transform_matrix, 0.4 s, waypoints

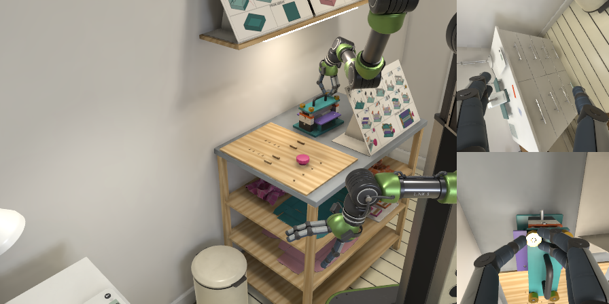R 65 -796 134, -2 5 -100, -61 79 5, 15, tips 0 -17 145, 12 16 146, -12 15 145. L 416 190 139, 76 -7 -65, -64 6 -76, 126, tips 0 75 145, 12 -74 147, -12 -74 147. Base. Camera 677 1037 996, -6 -85 -52, -99 11 -6
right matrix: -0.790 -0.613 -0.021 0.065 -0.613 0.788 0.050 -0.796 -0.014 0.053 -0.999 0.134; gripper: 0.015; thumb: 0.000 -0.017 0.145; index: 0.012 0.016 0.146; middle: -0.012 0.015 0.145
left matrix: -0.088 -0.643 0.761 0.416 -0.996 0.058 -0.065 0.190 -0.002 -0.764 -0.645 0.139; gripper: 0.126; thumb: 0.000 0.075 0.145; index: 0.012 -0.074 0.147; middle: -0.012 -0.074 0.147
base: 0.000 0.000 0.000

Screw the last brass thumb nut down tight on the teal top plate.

right matrix: -0.992 -0.125 -0.005 0.064 -0.125 0.991 0.039 -0.797 0.000 0.039 -0.999 0.135; gripper: 0.000; thumb: 0.000 -0.003 0.139; index: 0.012 0.005 0.142; middle: -0.012 0.007 0.142
left matrix: -0.088 -0.642 0.761 0.416 -0.996 0.057 -0.066 0.191 -0.001 -0.764 -0.645 0.139
